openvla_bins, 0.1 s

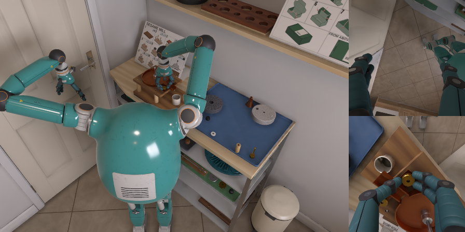R -58 -174 1608, 0 69 72, -99 8 -8, 19, tips 0 -18 145, 12 18 146, -12 19 146. L -538 -111 1426, 1 69 73, 93 26 -26, 126, tips 0 75 145, 12 -74 147, -12 -74 147. Base. Camera 1198, 0 -69 -73

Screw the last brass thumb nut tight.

128 126 127 128 99 97 49 128 127 128 128 129 128 128 129 128 128 128 128 128 128 128 255 128 128 128 128 128 128 128 128 128 128 128 128
